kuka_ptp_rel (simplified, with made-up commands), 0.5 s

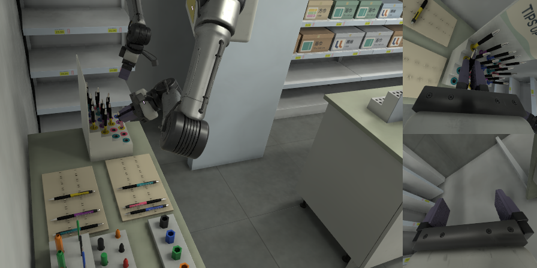R joints 64 48 -125 128 19 -71 114, 303 -220 143, 31 -4 -95, 14 99 0, 94. L joints 20 46 -93 130 -40 -90 -48, 295 177 181, 85 7 -52, 35 -81 47, 8. Torso joints 566. Base. Camera 249 1186 871, -17 -79 -59, -98 12 12

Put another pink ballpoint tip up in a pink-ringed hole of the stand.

R: PTP_REL {A1 -0.02, A2 -0.02, A3 0.00, A4 -0.08, A5 -0.02, A6 0.05, A7 -0.01}
L: PTP_REL {A1 8.91, A2 -4.55, A3 -9.83, A4 -4.74, A5 -7.71, A6 5.11, A7 -26.66}
L: GRIP(0.1)
